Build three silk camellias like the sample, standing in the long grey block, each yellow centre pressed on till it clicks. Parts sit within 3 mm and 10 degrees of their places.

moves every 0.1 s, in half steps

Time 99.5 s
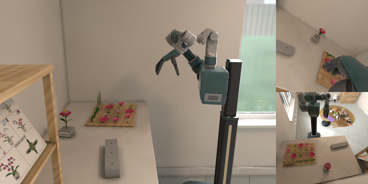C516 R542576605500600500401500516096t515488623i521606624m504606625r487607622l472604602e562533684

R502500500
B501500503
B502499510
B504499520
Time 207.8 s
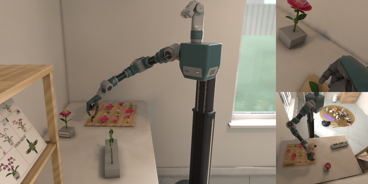C516 R418664669502598481401500489013t515527624i515567626m507543574r490540566l478539559e506585724

R494534524
R501520506
hold
hold
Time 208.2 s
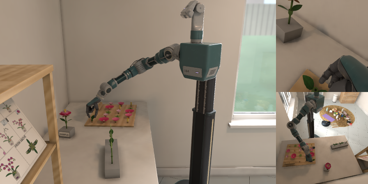C516 R417669672502598481401500489013t515527624i515567626m507543574r490540566l478539559e506588723

hold
hold
R500512498498500500500
R498526496
R500528496
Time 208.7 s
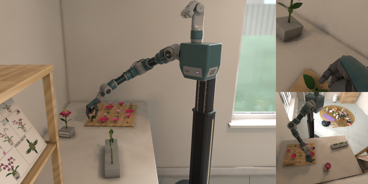C516 R416672672502598480401500489013t515527624i515567626m507543574r490540566l478539559e506590721

R502520498
R504510500
hold
R504498500500502500500
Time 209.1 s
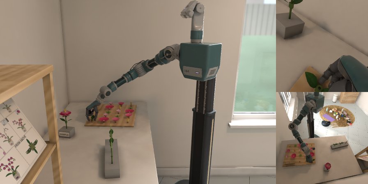C516 R416675671502598480401500489013t515527624i515567626m507543574r490540566l478539559e506593720

hold
R504498498
Rt500502500i500497500
Rt500505500i500495500
Ri501495500
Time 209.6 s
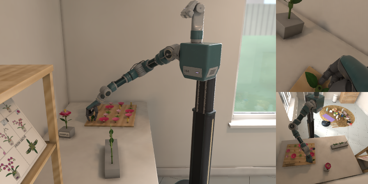C516 R416675671502598480401500490010t515529624i515564626m507543574r490540566l478539559e506593720

Rt500504500i501494500
Rt500504500i501494500
Rt500504500i500495500
Rt499504500i500494500
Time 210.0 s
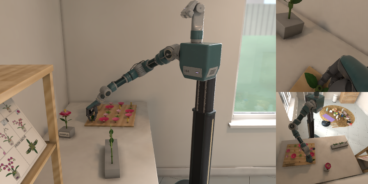C516 R416675671502598480401500490002t515533624i516558626m507543574r490540566l478539559e506593720

Rt500502499i500496499
Rt500506498i501492497m500500499r500500498l501500499
Rt501511496i502489495m500500497r500500497l501500497
hold
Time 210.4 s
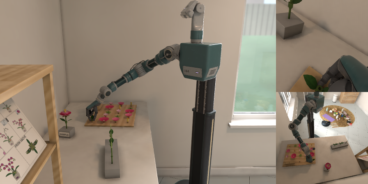C516 R416675671502598480401500490001t515534624i516556625m507544573r490540564l479539558e506593720

Rt502512497i502489496m500500497r500500497
Rt502511497m500500497r500500497l500500498
Rm500500497l500500498
Ri502488496m500500497r500500497l500501498
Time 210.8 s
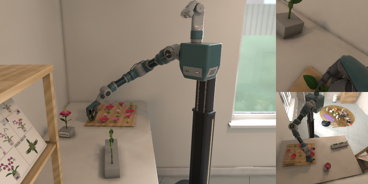C516 R416675671502598480401500490000t515535624i516557625m507544569r490540561l479540555e506593720

hold
Rm500500497r500501497l500501498
R504496500
R502496500m500500497r500501498l500501498
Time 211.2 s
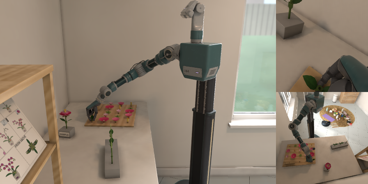C516 R416675671502598480401500490000t515535624i516557626m507544565r490541558l478541553e506593720

hold
hold
Rt503511497m500501499r500501499l500500499
hold
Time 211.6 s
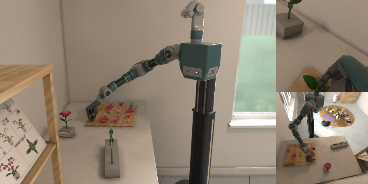C516 R416675671502598480401500490001t515535624i516556626m507544564r490541557l478542552e506593720

R504492500
R504480498r499502499
R504466496
R507454493e491464515
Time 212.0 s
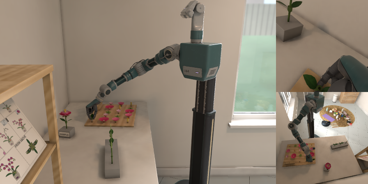C516 R416671671502598480401500490001t516535624i516556626m507545563r490543556l478541551e506590721

R514450473
R525452440500498500500
R534456415
R537456405
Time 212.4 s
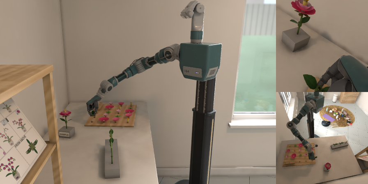C516 R420661660502598480401500489001t516535624i516556626m507545563r490543556l478541551e505587722

R537458405500498500500
R537458407
R537460407500498500500
R537460405
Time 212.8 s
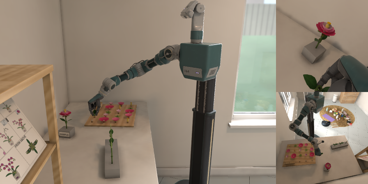C516 R427653639502598480401500488001t516535624i516556626m507545563r490543556l478541551e503594716

R537458405500498500500
R537458405500496500500
R535460405
R535460407500498500500
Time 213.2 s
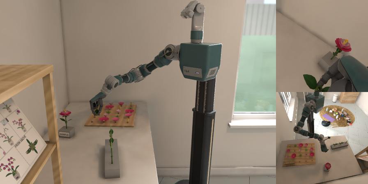C516 R435644618502598480401500487001t516535624i516556626m507545563r490543556l478541551e500602704

R537460407500498500500
R537458407500496500500
R535458405e479514420
R535460405500498500500
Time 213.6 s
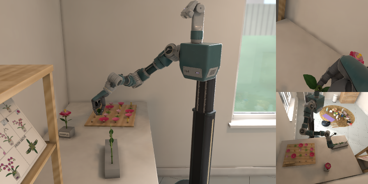C516 R442635597503598480401500485001t516535624i516556626m507545563r490543556l478541551e495607687

R535460407500498500500
R535458407
R535458405500498500500
R537460405
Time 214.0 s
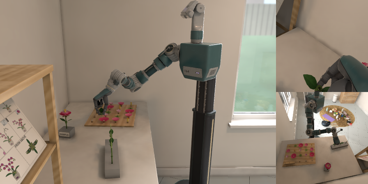C516 R449626576503598481401500483001t516535624i516556626m507545563r490543556l478541551e493608666

R537460405500498502500
R535458407500498502500
R535458407e500472410
R535458405498498500500
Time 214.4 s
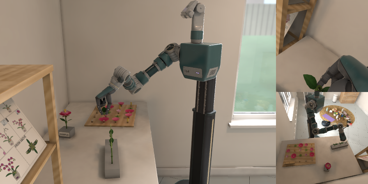C516 R456618555503598481402500482001t516535624i516556626m507545563r490543556l478541551e493604645

R535458405
R535460407500498500500
R534460409
R534460411
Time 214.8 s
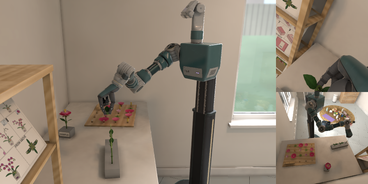C516 R463609535504598481402500480001t516535624i516556626m507545563r490543556l478541551e497596625

R531466424
R523476446
R513484469
R505492488498498502500
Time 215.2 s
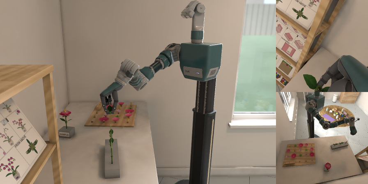C516 R468604522504598481402500480001t516535624i516556626m507545563r490543556l478541551e501589614

hold
hold
hold
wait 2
R506500501
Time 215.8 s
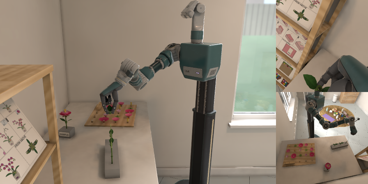C516 R468603522503598480402499480001t516535624i516556626m507545563r490543556l478541551e501589614

hold
hold
R504500500
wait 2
R504506500e496500498
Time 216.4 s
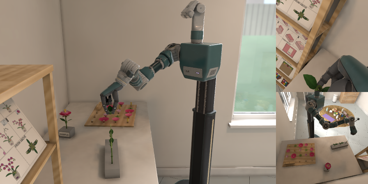C516 R468604522503598480402499480001t516535624i516556626m507545563r490543556l478541551e501589614

R504520500e496514498
R502534500e498530498
R502544500e502540498
R502548500e502542498
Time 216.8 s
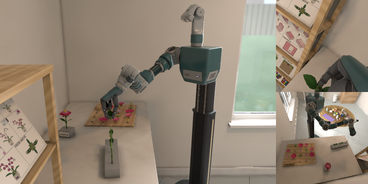C516 R468611522503598480402499480001t516535624i516556626m507545563r490543556l478541551e501595614

R504544500e502540498
R504536502e500536496
R504532500e500534496
R504534500e500534496
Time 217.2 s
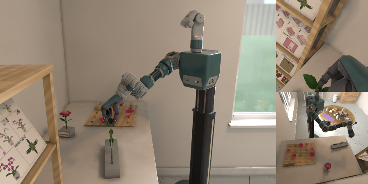C516 R468620522503598480402499480001t516535624i516556626m507545563r490543556l478541551e501604614

R504536500e500534496
R504536500e500534496
R502536500e500534496
R502534500e500534496
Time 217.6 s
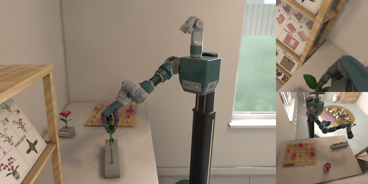C516 R468628522503598480402499480001t516535624i516556626m507545563r490543556l478541551e501612614

R504532500e500534496
R504524500e499530494
R504512500e499516494
hold
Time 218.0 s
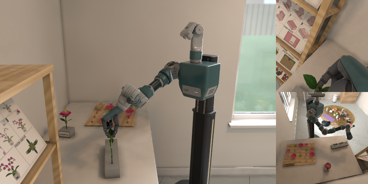C516 R468634522504598480402499480001t516535624i516556626m507545563r490543556l478541551e501619614

Rt501512496i501489496
hold
hold
hold
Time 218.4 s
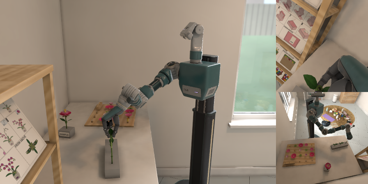C516 R468633522503598480402499480001t515535624i516556625m507545563r490543556l478541551e501618614

R502504500
R502508500
R502510500
R502510500
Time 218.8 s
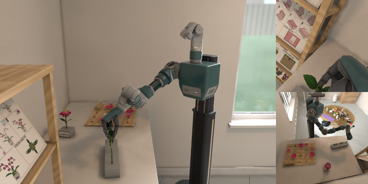C516 R468635522503598480402499479001t515535624i516556625m507545563r490543556l478541551e501619614

R504512500502502498500
R504512500
R504510498500500500500
R502510500
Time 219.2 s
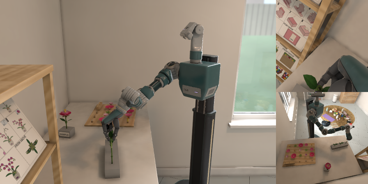C516 R468638522504598481402500480001t515535624i516556625m507545563r490543556l478541551e501620614

R502508500
R502506500
R504506500
R504506500
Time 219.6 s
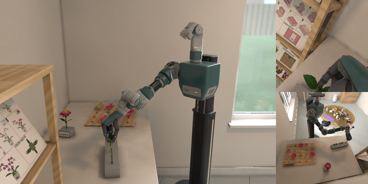C516 R468640522504598481402500480001t515535624i516556625m507545563r490543556l478541551e502621615

R502506500
R502506500
R504506500
R504508500
